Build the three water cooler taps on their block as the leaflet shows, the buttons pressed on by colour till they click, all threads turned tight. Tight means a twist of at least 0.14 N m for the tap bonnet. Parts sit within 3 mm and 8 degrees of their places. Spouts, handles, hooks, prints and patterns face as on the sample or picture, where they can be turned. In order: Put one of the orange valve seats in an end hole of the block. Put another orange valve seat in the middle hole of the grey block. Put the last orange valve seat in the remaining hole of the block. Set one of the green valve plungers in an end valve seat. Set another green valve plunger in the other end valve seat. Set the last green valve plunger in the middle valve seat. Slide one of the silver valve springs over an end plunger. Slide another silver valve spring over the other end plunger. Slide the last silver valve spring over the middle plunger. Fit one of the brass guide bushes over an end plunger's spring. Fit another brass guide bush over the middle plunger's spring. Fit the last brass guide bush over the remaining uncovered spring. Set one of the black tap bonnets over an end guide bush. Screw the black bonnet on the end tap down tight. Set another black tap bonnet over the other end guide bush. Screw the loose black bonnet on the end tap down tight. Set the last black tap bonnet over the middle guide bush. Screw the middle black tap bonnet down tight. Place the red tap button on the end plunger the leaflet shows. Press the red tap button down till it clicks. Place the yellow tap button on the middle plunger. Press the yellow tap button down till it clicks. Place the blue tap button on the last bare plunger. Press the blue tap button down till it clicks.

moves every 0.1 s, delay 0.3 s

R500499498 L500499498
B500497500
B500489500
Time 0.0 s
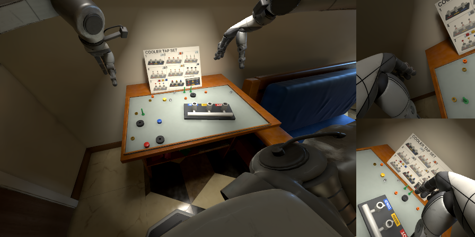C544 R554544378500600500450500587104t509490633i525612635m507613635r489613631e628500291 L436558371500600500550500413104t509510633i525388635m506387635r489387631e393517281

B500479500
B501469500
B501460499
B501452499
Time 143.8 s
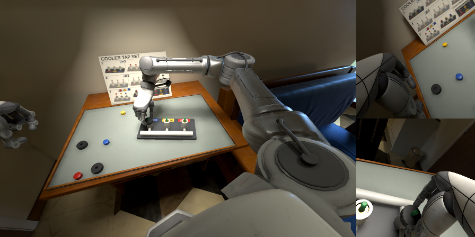C544 R467606355500600500453500412024t514522634i516577635m507547580r489544571e561547363 L395572304500600500525500403015t516472622i518427623m507453580r489456571e357529205

R501499499501545501500t501516497m500500497r500500497
R501499498500544501500t501517496m500500497r500500497e517515497
R501499499500545502500t501517496m500500497r500501497
R501500500501548502500t501518496m500500497r500501497
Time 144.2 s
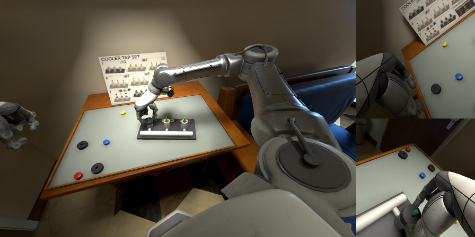C544 R467606356501600501407502464021t514524634i517575635m507547575r489544567e575540360 L395572304500600500525500403015t516472622i518427623m507453580r489456571e356529205

R501500500501550501500t501517496m500500497r500501497
R501500500501551501500t501517496m500500497
R501499500501551500500t502518496m500501498r500501498
R501499499501546500500t501517496m500501498e457510508
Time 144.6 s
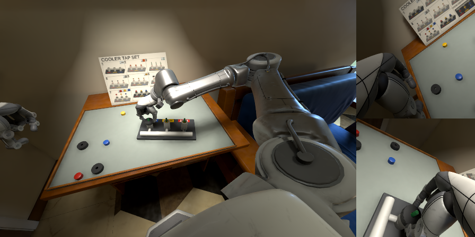C544 R467607356501600500405501530021t514524634i517575635m507547572r489545563e579548360 L395573304500600500525500403015t516472622i518427623m507453580r489456571e356529205

R501500499501539500500t501517496m500501499r500501499e459498507
R500499499501530499500t502518496m500501499
R501499499501521499500t501518496
R501499500500514499500t502518496
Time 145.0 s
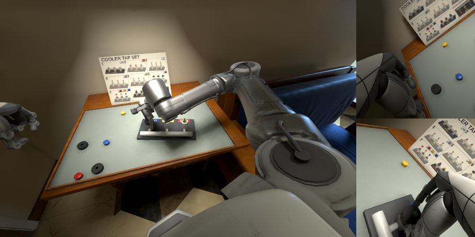C544 R467607356500600499449500586022t514523634i517575635m507548568r489546561e566555363 L395573304500600500525500403015t516472622i518427623m507453580r489456571e356529205

R502499500500510499500t502518496
R502499500501506500500t502518496
R501500500500503500500t502518496
Rt502518496
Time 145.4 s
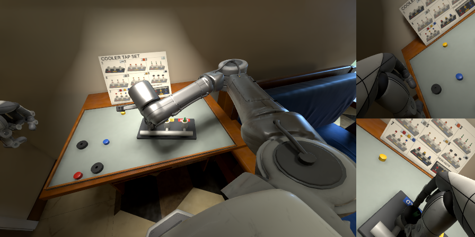C544 R467606356500600500480500598022t514523634i517575635m507549567r489546560e556553364 L395572304500600500525500403015t516472622i518427623m507453580r489456571e357529205

hold
hold
hold
hold
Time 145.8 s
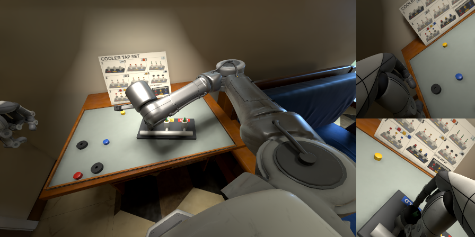C544 R467606356500600500484500599022t514523634i518575635m507549567r489546560e554553364 L395572304500600500525500403015t516472622i518427623m507453580r489456571e356529205

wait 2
Rt501509499i500492499
Rt500501500i500499500
Rt500499500i500501500
hold
Rt500500499i500501500
Rt500499500i500501500
Rt500498500i500503500
Rt500498500
Rm500499503r500499502
Ri499502500m500498507r500499506
R501498500i499502500m500498508r500498508
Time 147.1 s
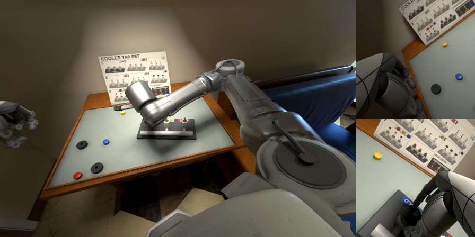C544 R467606356500600500485500599028t514520634i518578635m507549567r489546560e554553364 L395572304500600500525500403015t516472622i518427623m507453580r489456571e356529205

R501487500t500501500m500499508r500498507
R504476501500499500500m500500506r500499505e504482500 Le499501502
R516471510i500501500
R529472520500498500500r500500502
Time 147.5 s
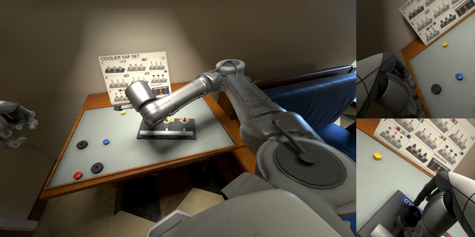C544 R467605356500600500485500599029t513519634i517581635m507547575r489544567e554553364 L395572304500600500525500403015t516472622i518427623m507453580r489456571e356529205

R538476525
R542479527500499500500
R543480528500498500500e552482484
R543481527
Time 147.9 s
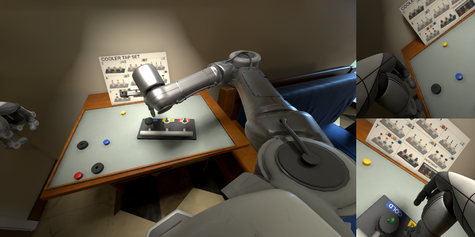C544 R475594362500600500483500599029t514520634i517582635m507547580r489544571e563546363 L395572304500600500525500403015t516472622i518427623m507453580r489456571e356529205

R543481526501499500500
R544483526500498500500
R545484526
R545483525500499500500
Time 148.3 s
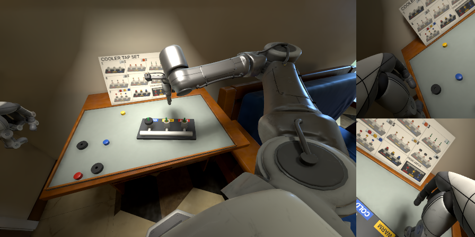C544 R494586375500600500481500598029t514520634i517582635m507547580r489543571e586538356 L395572304500600500525500403015t516472622i518427623m507453580r489456571e356529205

R545484523501499500500
R546484523501499500500
R547485523500499500500
R547486522500498500500
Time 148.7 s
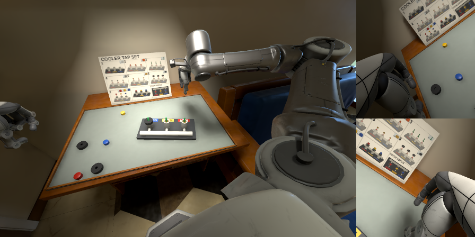C544 R513579386500600500478500598029t514520634i517582635m507547580r489543571e605533345 L395572304500600500525500403015t516472622i518427623m507453580r489456571e356529205

R546488520
R543491518501499500500
R533495514501499500500
R522500508
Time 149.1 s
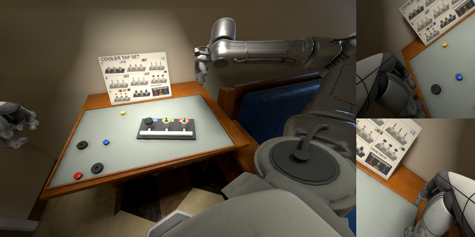C544 R533573397500600499476501597029t514520634i517582635m507547580r489543571e618527332 L394572304500600500525500403015t516472622i518427623m507453580r489456571e356529205

R510501503
hold
R500499499
hold
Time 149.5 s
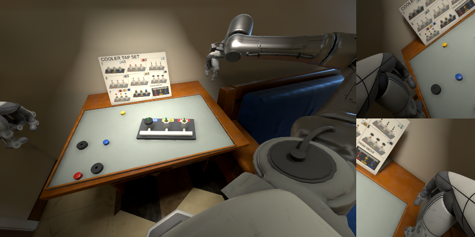C544 R546572402500600500475500597029t514520634i517582635m507547580r489543571e624524324 L394572304500600500525500403015t516472622i518427623m507453580r489456571e356529205

hold
hold
R499499498
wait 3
B500500495
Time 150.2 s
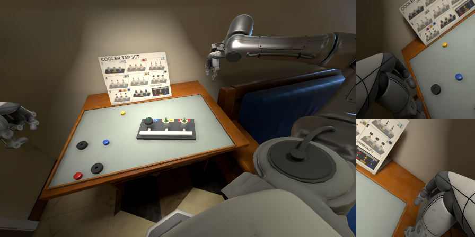C544 R546572402500600500475500597029t514520634i517582635m507547580r489543571e624524323 L394572304500600500525500403015t516472622i518427623m507453580r489456571e356529205

B500500481
B500500463
R501499499 B500500450
B500500446
B500500451
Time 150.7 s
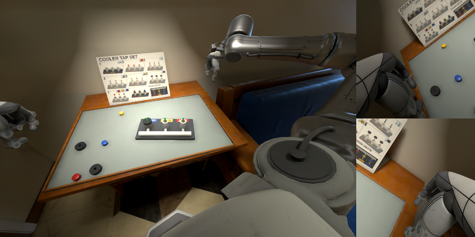C544 R546572402500600500475500597029t514520634i517582635m507547580r489543571e625524324 L395572304500600500525500403015t516472622i518427623m507453580r489456571e356529206

B500500464
B500500483
hold
hold
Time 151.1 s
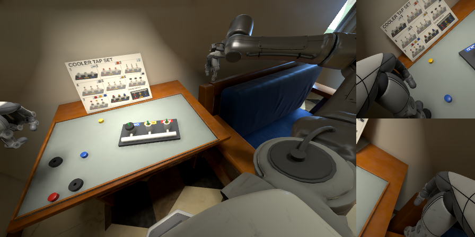C544 R545572402500600500475500597029t514520634i517582635m507547580r489543571e624524323 L394572304500600500525500403015t516472622i518427623m507453580r489456571e355529205

Li500499501 B500500500
Lt499506506i499491508
Lt496519511i498477512
Lt494531511i499467509
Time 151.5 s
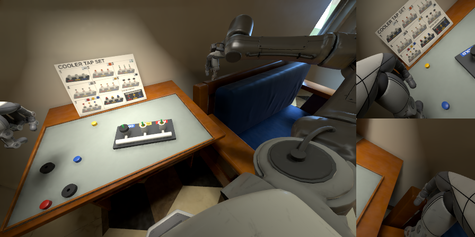C544 R545572402500600500475500597029t514520634i517582635m507547580r489543571e625524324 L394572304500600500525500403015t516472622i518427623m507453580r489456571e356529206

Lt494531504i500472502
hold
Lt499510498
hold
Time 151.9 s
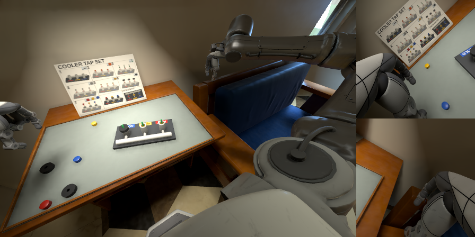C544 R545572402500600500475500597029t514520634i517582635m507547580r489543571e624524324 L394572304500600500525500403045t512489634i515403636m507453580r489456571e356529205

hold
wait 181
L499501499t500497501i500501501
L495508498500499500500t501494501i500508501
L489517497500497500500t501491501i500512501
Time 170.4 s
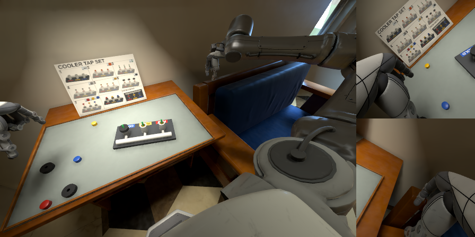C544 R545572402500600500475500597029t514520634i517582635m507547580r489543571e624524324 L394572304500600500525500403074t509511633i516388634m507453580r489456571e356529205

L481528497500496500500t502490500i500513500
L475535497500495500500t502490500i500511500
L473540496500495500500t502491500i500510500
L473542496501495500500t502490500
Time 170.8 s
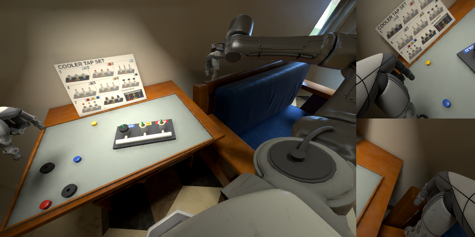C544 R545572402500600500475500597029t514520634i517582635m507547580r489543571e624524324 L391578304500600500528500404061t510503634i516399635m507453580r489456571e355531204

L474543496501495501500t502490500i500505500
L475542496500495501500t501491500i500505500
L477541497500495500500t500499500i500505500m500500499r500500499
L480539498501495500500i500501500m500500501r500500501
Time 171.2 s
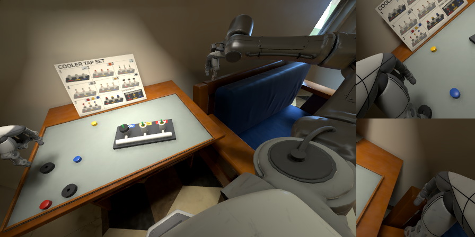C544 R545572402500600500475500597029t514520634i517582635m507547580r489543571e625524324 L379596303500600500535500406043t512491634i516410635m507453580r489456571e355536199

L487531498501495500500t500499500i500501500m500500501r500500501
L494520498500496501500m500500501
L499509499500498501500
L501502499t500499500i500503500m500500499r500500499
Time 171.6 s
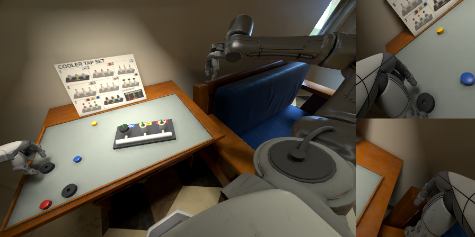C544 R545572402500600500475500597029t514520634i517582635m507547580r489543571e625524324 L370614302501600500542499409037t512487634i516414635m507453580r489457571e354543198

Lt500498500i500505500m500500497r500500497
Lt500499500i500499500m500500499r500500499
L500500499i500498500m500500501
L500505500e500500505
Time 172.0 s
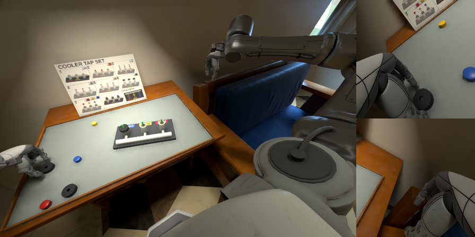C544 R545572402500600500475500597029t514520634i517582635m507547580r489543571e624524324 L369618302500600500544500410034t513484634i516416635m507453580r489456571e354546198

L500510500i500502500r500500501
L500509500t501496500i500505500
L501507499
Lt501496500i500505500
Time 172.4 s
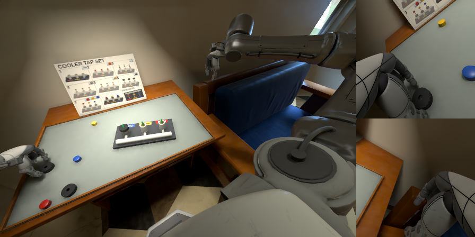C544 R546571402500600500475500597029t514520634i517582635m507547580r489543571e624524324 L369619302500600500545500410033t513483634i516415635m507453580r489456571e354544199

Lt501496500i500505500
L500499499i500505500
Lt501496500i500505500
Lt500498500i500503500
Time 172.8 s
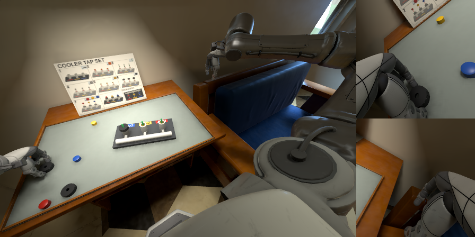C544 R545570402500600500475500597029t514520634i517582635m507547580r489543571e624524324 L369621302500600500544500410026t514479634i516421635m507453580r489456571e354546199

Lt501491498i501509498m500500497r500500498
L501498499t501485496i502515496r500500497
L505491501t501483496i502516496m500500496r500500497
L511484504t501482496i502517496m500500497r500500497
L525480510t501482497m500500497r500500497
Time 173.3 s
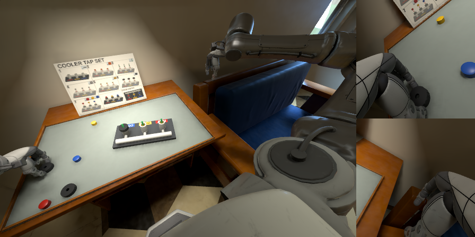C544 R545570402500600500475500597029t514520634i517582635m507547580r489543571e624524324 L369621302500600500544500410023t514477634i517424635m507453579r489456570e354546199

L537479515t501482497m500500497r500500497
L543481518t501483497m500500497r500500497
L545482519t501483496m500500497r500499497
L546483519t501483496m500500497r500499497
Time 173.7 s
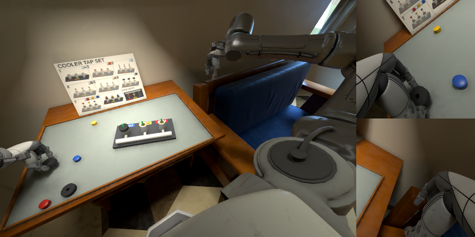C544 R545570402500600500475500597029t514520634i517582635m507547580r489543571e624524324 L377614305500600500544500410022t514476634i517424635m507453575r489456566e354545203

L546483519t501483496m500500497r500499497
L546484519t501483496m500500497r500499498
L546485519t501483496m500499498
L546485519t501483496m500499498r500498499
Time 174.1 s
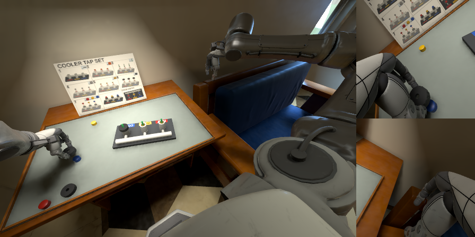C544 R545570402500600500475500597029t514520634i517582635m507547580r489543571e624524324 L396607314500600500545500411022t514476634i517424635m507453571r489455563e354546220

L546485519t501483496m500499499
L547486519t501483496
L547487519t501483496
L546487519t501483496
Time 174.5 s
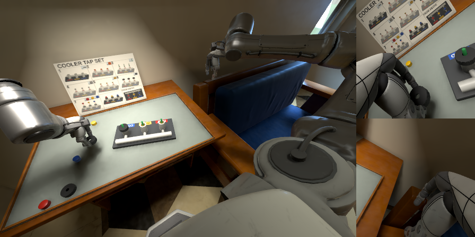C544 R545571402500600500475500597029t514520634i517582635m507547580r489543571e624524323 L416600323500600500545500411022t514476634i517424635m507452568r489454561e359547242

L546488518t501483496
L546489518t501483496
L546489519t501483496
L547490519t501483496
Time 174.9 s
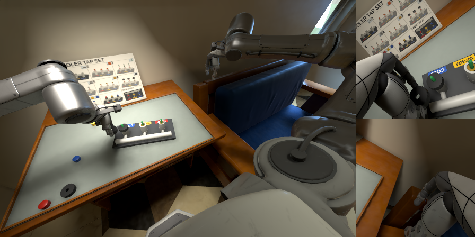C544 R545571402500600500475500597029t514520634i517582635m507547580r489543571e624524323 L437595332500600499545500411022t514476634i517424635m507452568r489453560e370545264

L547492519t501483496
L547494519t501483496
L546496519t501483496
L544500518t501483496
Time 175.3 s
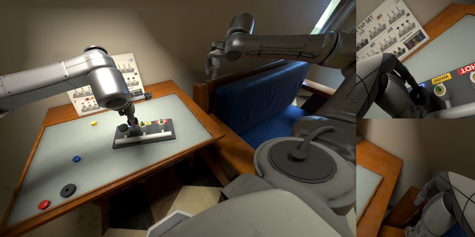C544 R545571402500600500475500597029t514520634i517582635m507547580r489543571e624524323 L458591341500600499545499410022t514476634i517424635m507452568r489453560e387542282

L540505516t501483496
L527511510t501483496e526512513
L513514505t501483496e512512506
L503509501t501483496e504507502
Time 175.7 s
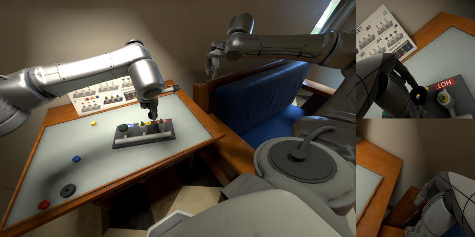C544 R545571402500600500475500597029t514520634i517582635m507547580r489543571e624524323 L477590350499600499545499411022t514476634i517424635m507452568r489453560e405539295

Lt501483496e501505501
L499499498t501483496
Lt501483496
Lt501483496
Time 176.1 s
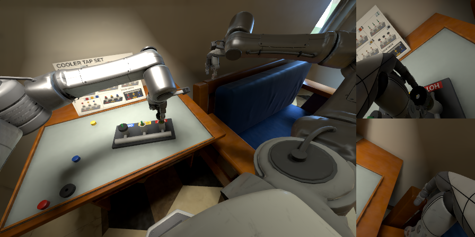C544 R545570402500600500475500597029t514520634i517582635m507547580r489543571e624524323 L483595353500600499545500410022t514476634i517424635m507452568r489453560e413542298

Lt501483496
Lt501483496
L498499498t501483496
Lt501483496
Lt501483496
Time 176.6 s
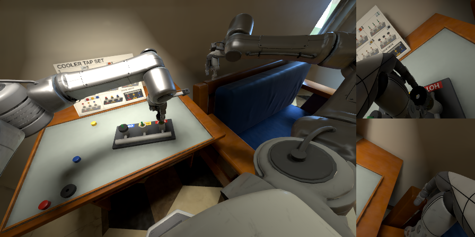C544 R545571402500600500475500597029t514520634i517582635m507547580r489543571e624524323 L483596353500600500544500410022t514476634i517424635m507452568r489453560e413544298

Lt501483496
Lt501483496
Lt501483496
L500502499t501483496
L500505499t501483496
L499506498t501483496
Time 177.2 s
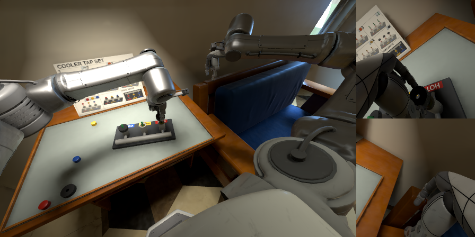C544 R545571402500600500475500597029t514520634i517582635m507547580r489543571e624524323 L483596352500600500544500410022t514476634i517424635m507452568r489453560e412544298

L499510498t501483496
L499516499t501483496
L500516499t501483496
L500511498t501483496
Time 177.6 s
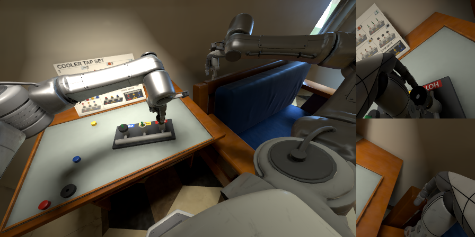C544 R545571402500600500475500597029t514520634i517582635m507547580r489543571e624524323 L483598352500600500544500410022t514476634i517424635m507452568r489453560e412545298

L500505498t501483496
Lt501483496
Lt501483496
L499499499t501483496
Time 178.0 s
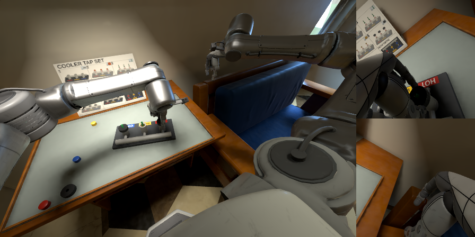C544 R545571402500600500475500597029t514520634i517582635m507547580r489543571e624524323 L483605352500600500544500410022t514476634i517424635m507452568r489453560e412548298

Lt501483496
L499499499501511500500t501483496
L500499499500531500500t501482496
L499499498500544500500t501491498i501508498e464508484
L499500498500548499500t500499500i501500500
L499499499501537499500t500501500i500499500
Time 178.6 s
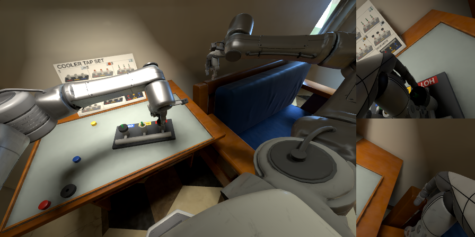C544 R545571402500600500475500597029t514520634i517582635m507547580r489543571e624524323 L483605352500600500539500408022t514477634i517425635m507452568r489453560e411549298

L499498499501518499500
L500499499500494499500t500501500
L500499499500471499500t500501500i500499500
L500499499500456500500t499504500i500496500
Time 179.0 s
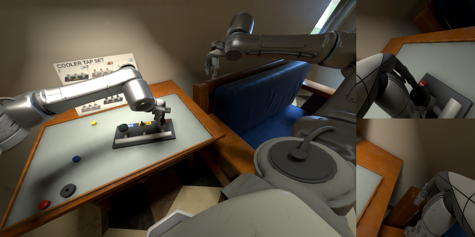C544 R545570402500600500475500597029t514520634i517582635m507547580r489543571e624524323 L483604353499600500478500403024t514478634i517423635m507452568r489453560e398551291

L500499499500451500500t499504500e540496521
L500499498500451501500t500502500m500501502r500501502
L500499498500451501500m500501506r500502505e546484517
L500499498500451501500t500499500m500502508r500501506e550464514
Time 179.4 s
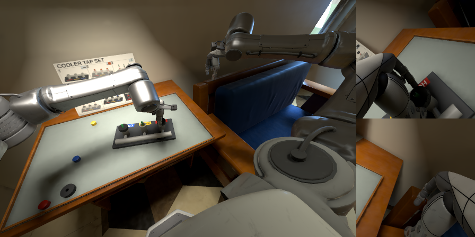C544 R545570402500600500475500597029t514520634i517582635m507547580r489543571e624524323 L483604353500600500511500401027t514480634i517421635m507452568r489453560e404548295

L500498498500451502500t500499500m500501508r500501506e554458510
L499498498500451502500t500499500i499499500m500500506r500501505e554464506
L499498498500450501500r500502504e552472503
L499498498500450500500t501496500i500503500m500499502r500501503e550481502
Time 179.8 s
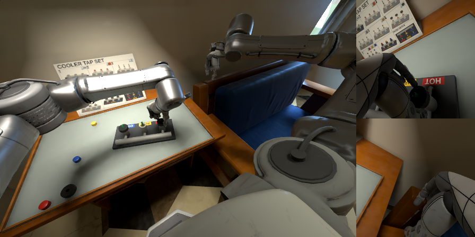C544 R545571402500600500475500597029t514520634i517582635m507547580r489543571e624524323 L483605352501600500575499434030t513482634i517419635m507453573r489455565e423541302

L500497499500451500500t501495500i500505500
L500497499500462500500t501495500i500505500m500500501
L499499499499482500500t500501500i500505500
L499500499500507500500i500505500
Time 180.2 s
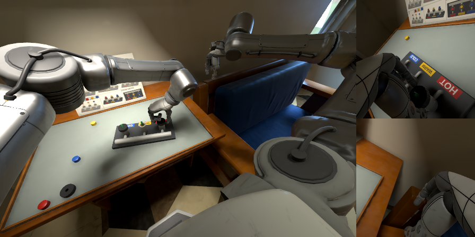C544 R545570402500600500475500597029t514520634i517582635m507547580r489543571e624524323 L482605352500600500600500503029t513480634i516418635m507453579r489457570e443528303

L499499498501531500500t500497499i500503499e497476496
L500499498500545500500t501489498i501509498m500500498r500500498e491465492
L500498498500549500500t501483497i502515496m500500496r500500497
L499498499500548500500t501482497i502517496r500500497e473483493
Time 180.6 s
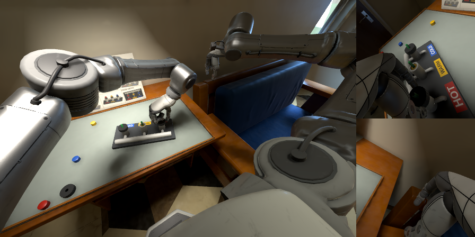C544 R545570402500600500475500597029t514520634i517582635m507547580r489543571e624524323 L482604352500600500595500531025t514479634i516423636m507453580r489456571e448531304

L499498499500548500500t501483497m500500497r500500497
L499498499500549499500t501482497m500500497r500500497
L500498499500549499500t501482496m500500497r500500497
L500498499500549499500t501482496m500500497r500500497
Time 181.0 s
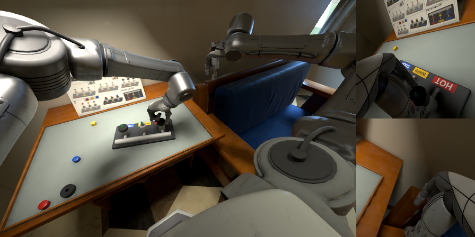C544 R545571402500600500475500597029t514520634i517582635m507547580r489543571e623524323 L482605352499600500593501462022t514477634i517425635m507453577r489456568e440519301

L499499499500549499500t501482496m500500497r500499497
L499499499501549499500t500491498i501508498m500500499r500500499
L499498499501548499500t500501500i500501500m500500502r500500502
L499498499500537499500i500499500
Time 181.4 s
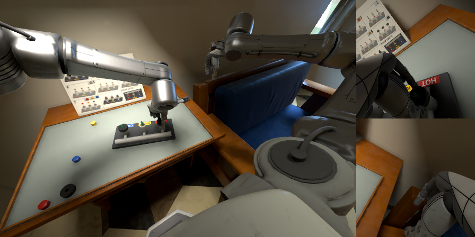C544 R545570402500600500475500597029t514520634i517582635m507547580r489543571e624524323 L483605353499600499543500410022t514477634i516425635m507453573r489456565e424514296

L499498500501517499500t500501500
L500499500500493499500t500501500
L500499499499470499500t500501500i501500500
L500499499500456499500t499504500i500496500e540488513
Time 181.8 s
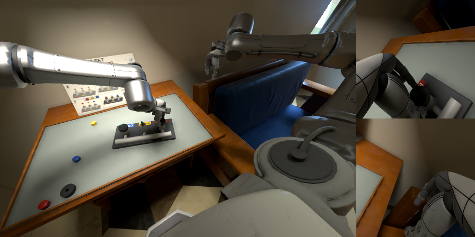C544 R545570402500600500475500597029t514520634i517582635m507547580r489543571e624524323 L483604352499600500476500403024t514478634i516423636m507453574r489456565e407518290

L499499499501451500500i500496500
L499499499501450501500t500502500
L499499499500450501500m500500503r500501503
L499499499500450501500t500499500m500500505r500501504
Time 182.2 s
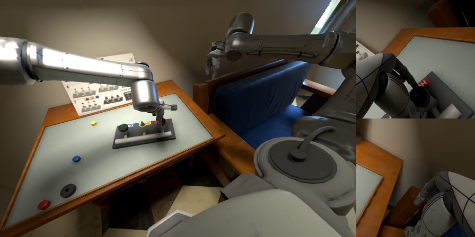C544 R545570402500600500475500597029t514520634i517582635m507547580r489543571e624524323 L483604352501600499511499401026t514480634i517422636m507453574r489456566e415515293

L499499498500450501500r500500504
L500499498500450501500t500499500m500500503r500500503
L500499498500451501500
L500499498500451501500t501496500i500504500m500500501r500500501
